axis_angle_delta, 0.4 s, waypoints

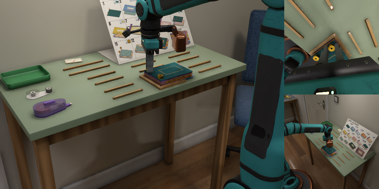R 579 -147 846, 1 0 -100, 77 -64 0, 21. Camera -173 749 1340, 59 -67 -46, -75 -66 0

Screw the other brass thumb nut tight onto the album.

position: 0.0 0.0 0.0; rotation: 0.01 0.00 -1.00 50.8; gripper: 1.3
